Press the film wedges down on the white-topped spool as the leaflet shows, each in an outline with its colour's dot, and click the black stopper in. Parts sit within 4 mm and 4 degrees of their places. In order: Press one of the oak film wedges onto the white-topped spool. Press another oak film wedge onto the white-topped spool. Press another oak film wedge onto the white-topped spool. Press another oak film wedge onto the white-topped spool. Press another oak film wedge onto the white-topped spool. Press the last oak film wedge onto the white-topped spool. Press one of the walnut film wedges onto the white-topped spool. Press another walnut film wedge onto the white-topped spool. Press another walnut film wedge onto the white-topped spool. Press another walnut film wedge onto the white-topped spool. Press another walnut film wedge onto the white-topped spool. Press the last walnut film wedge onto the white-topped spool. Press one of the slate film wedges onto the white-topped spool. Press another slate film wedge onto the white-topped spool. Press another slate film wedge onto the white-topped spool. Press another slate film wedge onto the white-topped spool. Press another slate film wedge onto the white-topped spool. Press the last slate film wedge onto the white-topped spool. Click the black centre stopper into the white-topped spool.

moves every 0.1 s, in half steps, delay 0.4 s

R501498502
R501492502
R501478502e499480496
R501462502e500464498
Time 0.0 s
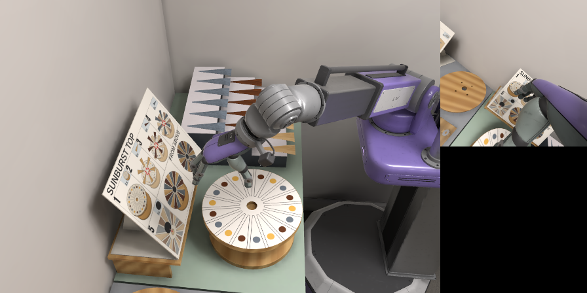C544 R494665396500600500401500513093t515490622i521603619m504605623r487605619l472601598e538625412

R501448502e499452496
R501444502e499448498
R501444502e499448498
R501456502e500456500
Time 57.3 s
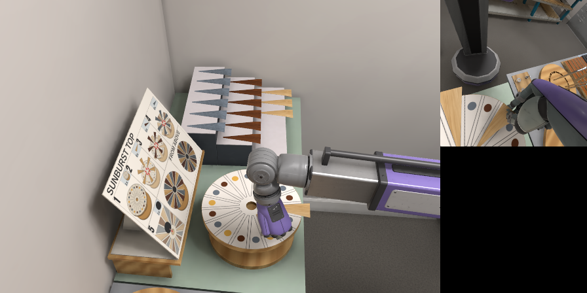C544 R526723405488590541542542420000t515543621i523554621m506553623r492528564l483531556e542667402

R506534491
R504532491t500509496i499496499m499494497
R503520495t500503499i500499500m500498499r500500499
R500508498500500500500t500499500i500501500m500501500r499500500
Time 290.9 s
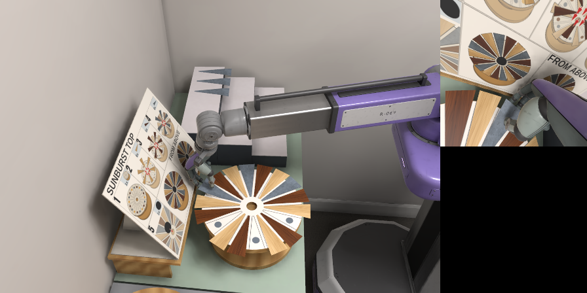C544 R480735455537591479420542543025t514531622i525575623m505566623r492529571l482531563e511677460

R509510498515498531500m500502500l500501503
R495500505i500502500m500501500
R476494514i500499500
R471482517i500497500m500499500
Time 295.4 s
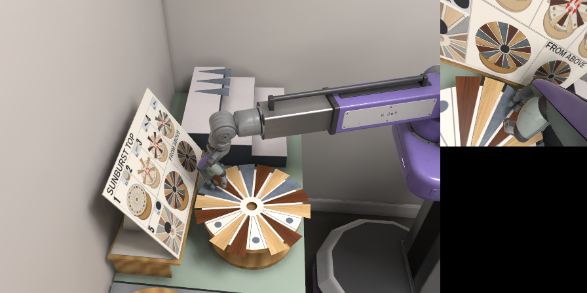C544 R490733455536591478423542547023t515529622i523567623m507567623r491531579l482532570e520676460

R529486635488606499500
R530490632487608501500
R530492625487606503500
R530494623488606505500
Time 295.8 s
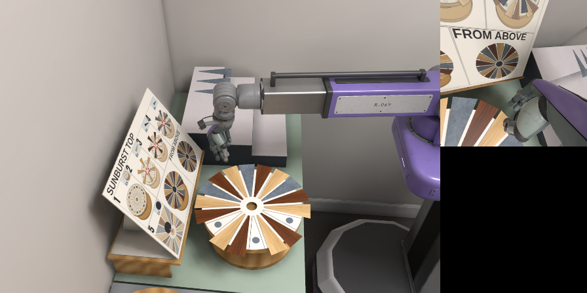C544 R493728480521587455461550578023t515529622i523567623m507567623r491531579l482532570e523671482

R531494621490604508500
R529494623492604508500
R526496624493606511500
R526498626495604511500
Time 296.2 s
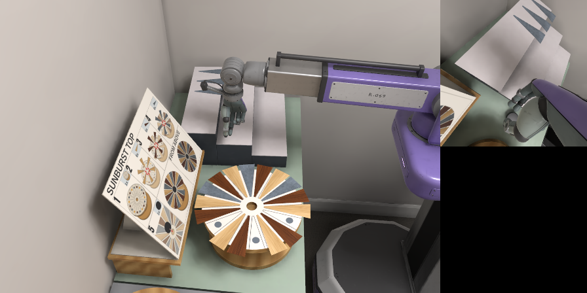C544 R497726506481581445522558578023t515529622i523567623m507566622r491531579l482532570e529670506

R524502624497594512500
R521504621499576510500
R516506614502556507500
R511510594501530502500
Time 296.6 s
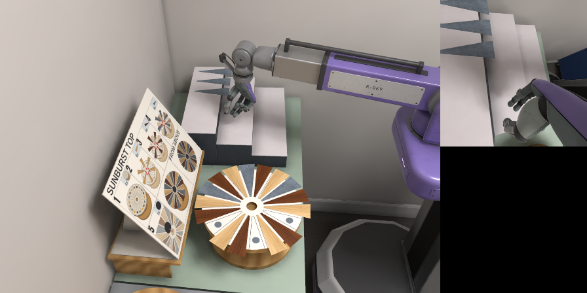C544 R501725532443576468564565541023t515529622i523567623m507566622r491531579l482532570e538670524

R509512570
R506512543502502500500
R502508523
R500504508
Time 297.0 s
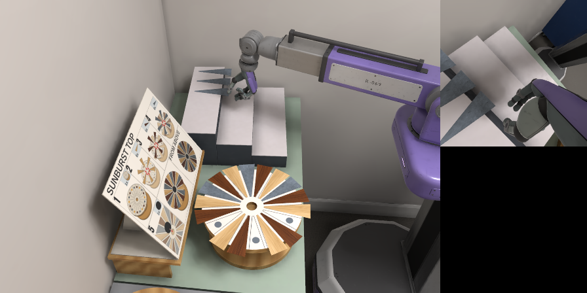C544 R505726557430571503571570502023t515529622i523567623m507566622r491531579l482532570e543671540

hold
hold
hold
hold
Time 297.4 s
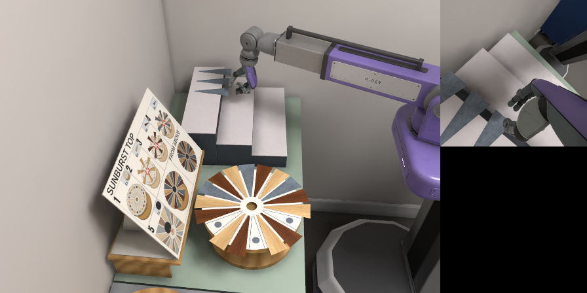C544 R506728568430571507571571499023t515529622i523567623m507566622r491531579l482532570e543673548

R500498498
R501500496
hold
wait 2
R490510499
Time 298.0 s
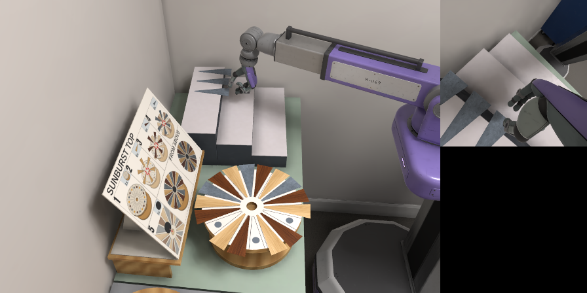C544 R506728568430571507571571499023t515529622i523567623m507566622r491531579l482532570e543674548

R477520500498498500500i500499500
R469518500t500504499m500499500r500500499
R471508501t500501500m500500501
R479498501t500502500i500497500m500497500
R487492503t500503500i500498500m500499500r500500499
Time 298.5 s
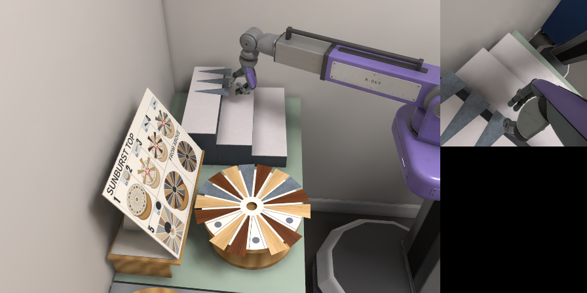C544 R505729568430571507571571499023t515529622i523567623m507566622r491531579l482532570e542674548

R493488502t499500500i501500500m500499500
R496488501t500502500i500498500m500496500
R500490500i500499500m500499500
Rt501507498i499496499m500497499r500499498l501500499
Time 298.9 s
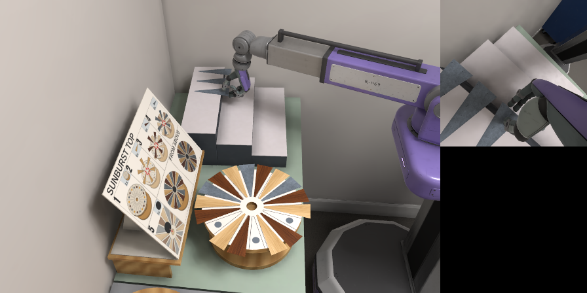C544 R499732568430571506571570499020t515530622i523565623m507565623r491531578l482532570e536676549

Rt500501500i500498499m500498500r500499500l500501501
Rt500501500i500499500m500499500r500500499
Rt500504499i500498500m500498499r500500498l501500499
Rt499500501i500501501m500498501r500501500l501500501
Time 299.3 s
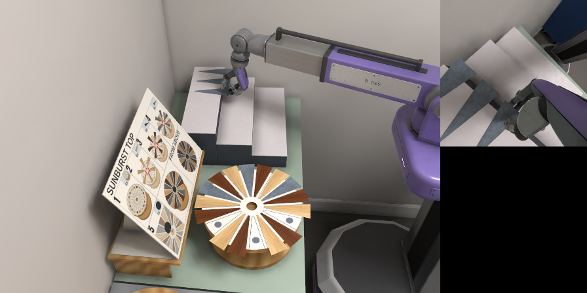C544 R498730568430571506571570499015t515533622i524563623m507562623r491531578l482532570e535675549

Rt499502501i500498500m500497501r500500501
Rt499502501i500496499m500497501r500500501
Rt500504500m500495500
Rt500504500i500496499m500494500
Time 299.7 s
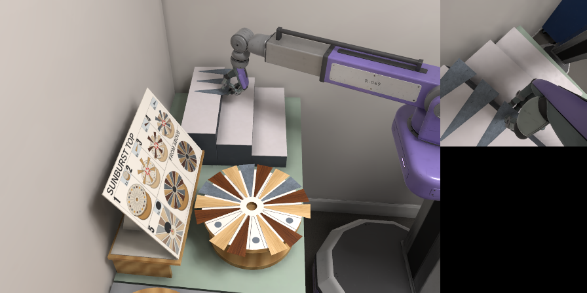C544 R498730568430571506571570499010t516536621i524561623m506560622r491531577l482532570e535675549

Rt500504500i500501500
Rt500504500
Rt500499500
Ri500502501
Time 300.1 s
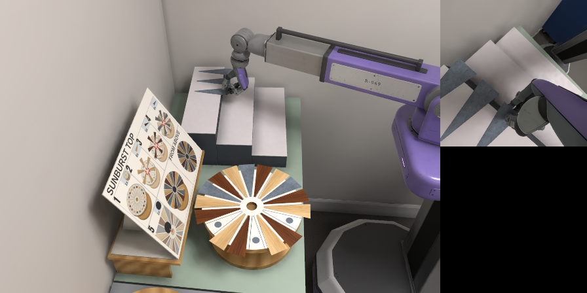C544 R498730568430571506571570499003t515539622i523557622m507556623r491531579l482532571e535675549

hold
hold
Ri500497499
Ri500496499
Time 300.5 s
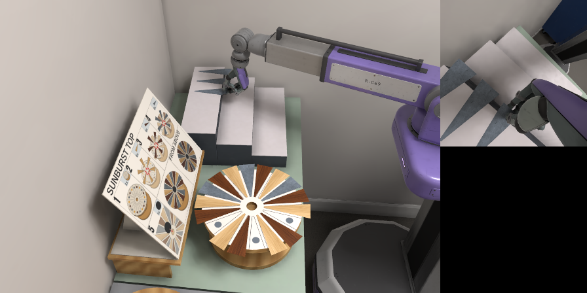C544 R498730568430571506571570499000t515541623i523558622m507554624r491531579l482532571e535675549

Ri500498500
Ri500502501
Ri500501500
Ri500497499
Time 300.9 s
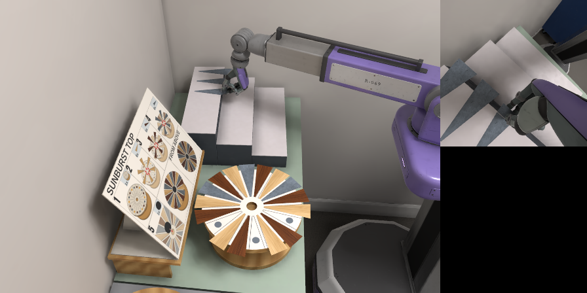C544 R498730568430571506571570499002t515539622i523559622m507553624r491531579l482532571e535675549

Ri500497499
Ri500502501
Ri500504501
Ri500503501
Ri500498499
Ri500496499
Ri500499500
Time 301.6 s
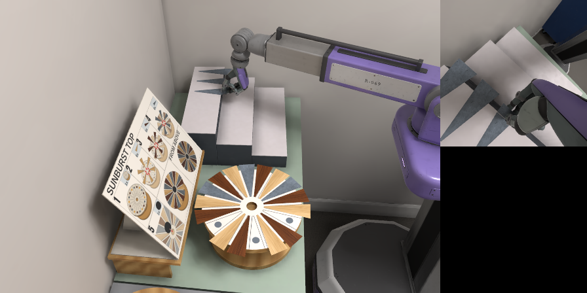C544 R498730568430571506571570499000t515539622i524556621m507553624r491531579l482532571e535675549

Ri500503501
Ri500501500
Ri500496499
Ri500497499
Ri500502500
Ri500501500
Ri500496499
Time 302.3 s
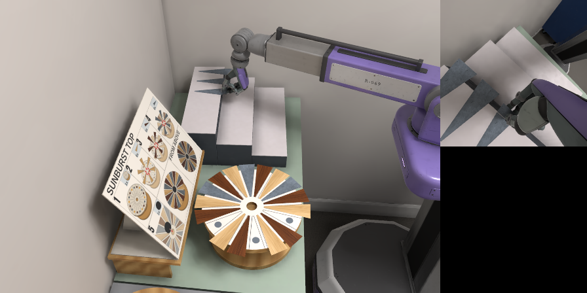C544 R498730568430571506571570499002t515539622i524558622m507553624r491531579l482532571e535675549

Rt501506498i500497499m499496498r500500499l500500499
Rt501512496i499496499m499493497r500499496l501500497
Rt502516493i498495498m499491495l502499496
Rr500499496l502499496
